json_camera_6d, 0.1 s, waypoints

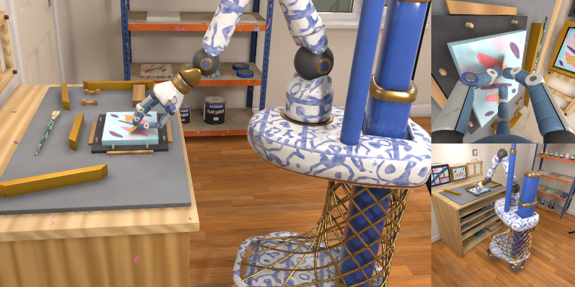R -211 -58 1321, -74 63 22, -63 -77 9, 17, tips 0 -10 147, 6 4 146, -28 16 147. Base. Camera 1391, 3 -90 -43
{"arm": {"position": [-0.211, -0.058, 1.321], "rotation": [-0.232, 0.071, -0.970, -0.630, -0.771, 0.094], "gripper": 0.017, "thumb": [0.000, -0.010, 0.147], "index": [0.006, 0.004, 0.146], "middle": [-0.028, 0.016, 0.147]}, "base": [0.000, 0.000, 0.000]}

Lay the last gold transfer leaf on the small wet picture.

{"arm": {"position": [-0.211, -0.059, 1.320], "rotation": [-0.232, 0.071, -0.970, -0.629, -0.771, 0.094], "gripper": 0.020, "thumb": [0.000, -0.010, 0.147], "index": [0.011, 0.006, 0.146], "middle": [-0.027, 0.016, 0.147]}, "base": [0.000, 0.000, 0.000]}
